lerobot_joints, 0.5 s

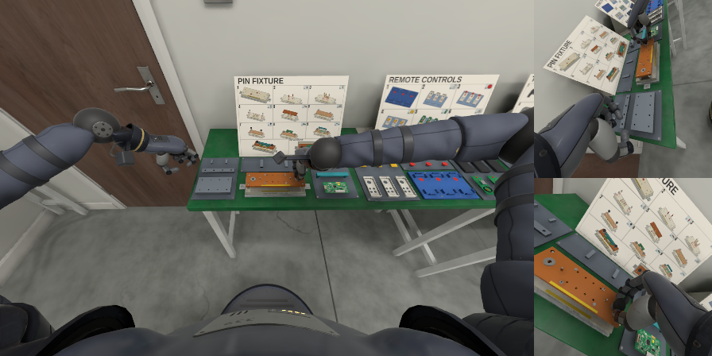R joints 98 38 -114 119 47 -66 92, 512 -108 877, 0 1 -100, 100 6 0, 17, tips 17 29 124, 24 62 126, 5 61 125, -10 43 56, -22 42 51. L joints 62 70 -61 111 94 -60 -19, 493 262 925, 0 0 -100, -58 81 -1, 11, tips 18 -28 106, 17 -66 108, 7 -43 74, -10 -40 66, -21 -39 59. Torso joints 644. Base. Head 0 52. Camera 126 1 1349, 61 0 -79, 0 -100 0
{"right_j1.pos": 98.3, "right_j2.pos": 38.4, "right_j3.pos": -113.6, "right_j4.pos": 119.1, "right_j5.pos": 47.2, "right_j6.pos": -66.4, "right_j7.pos": 91.8, "right_grip.pos": 18, "right_thumb_x.pos": 16.8, "right_thumb_y.pos": 29.2, "right_thumb_z.pos": 124.1, "right_index_x.pos": 24.3, "right_index_y.pos": 62.0, "right_index_z.pos": 125.8, "right_middle_x.pos": 5.3, "right_middle_y.pos": 60.8, "right_middle_z.pos": 125.2, "right_ring_x.pos": -10.0, "right_ring_y.pos": 43.4, "right_ring_z.pos": 55.6, "right_little_x.pos": -21.9, "right_little_y.pos": 42.0, "right_little_z.pos": 50.9, "left_j1.pos": 61.9, "left_j2.pos": 70.3, "left_j3.pos": -61.1, "left_j4.pos": 110.8, "left_j5.pos": 93.8, "left_j6.pos": -59.7, "left_j7.pos": -19.3, "left_grip.pos": 12, "left_thumb_x.pos": 17.5, "left_thumb_y.pos": -28.1, "left_thumb_z.pos": 106.1, "left_index_x.pos": 17.4, "left_index_y.pos": -65.9, "left_index_z.pos": 108.3, "left_middle_x.pos": 6.5, "left_middle_y.pos": -43.2, "left_middle_z.pos": 74.1, "left_ring_x.pos": -9.6, "left_ring_y.pos": -40.1, "left_ring_z.pos": 65.9, "left_little_x.pos": -21.2, "left_little_y.pos": -38.9, "left_little_z.pos": 59.3, "t1.pos": 644.4, "forward.pos": 0.0, "left.pos": 0.0, "turn_left.pos": 0.0, "pan.pos": 0.0, "tilt.pos": 52.0}

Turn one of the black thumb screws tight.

{"right_j1.pos": 94.6, "right_j2.pos": 20.4, "right_j3.pos": -108.1, "right_j4.pos": 104.0, "right_j5.pos": 67.2, "right_j6.pos": -102.0, "right_j7.pos": 141.7, "right_grip.pos": 2, "right_thumb_x.pos": 15.9, "right_thumb_y.pos": 40.3, "right_thumb_z.pos": 121.4, "right_index_x.pos": 21.6, "right_index_y.pos": 50.9, "right_index_z.pos": 122.6, "right_middle_x.pos": 5.5, "right_middle_y.pos": 53.4, "right_middle_z.pos": 122.0, "right_ring_x.pos": -10.4, "right_ring_y.pos": 42.9, "right_ring_z.pos": 55.7, "right_little_x.pos": -21.2, "right_little_y.pos": 41.2, "right_little_z.pos": 51.6, "left_j1.pos": 62.1, "left_j2.pos": 70.3, "left_j3.pos": -61.0, "left_j4.pos": 111.0, "left_j5.pos": 93.9, "left_j6.pos": -59.9, "left_j7.pos": -19.1, "left_grip.pos": 12, "left_thumb_x.pos": 17.4, "left_thumb_y.pos": -28.0, "left_thumb_z.pos": 106.1, "left_index_x.pos": 17.3, "left_index_y.pos": -65.9, "left_index_z.pos": 108.2, "left_middle_x.pos": 6.5, "left_middle_y.pos": -43.3, "left_middle_z.pos": 74.3, "left_ring_x.pos": -9.7, "left_ring_y.pos": -40.0, "left_ring_z.pos": 65.8, "left_little_x.pos": -21.1, "left_little_y.pos": -38.8, "left_little_z.pos": 59.0, "t1.pos": 643.1, "forward.pos": 0.0, "left.pos": 0.0, "turn_left.pos": 0.0, "pan.pos": -0.1, "tilt.pos": 52.0}
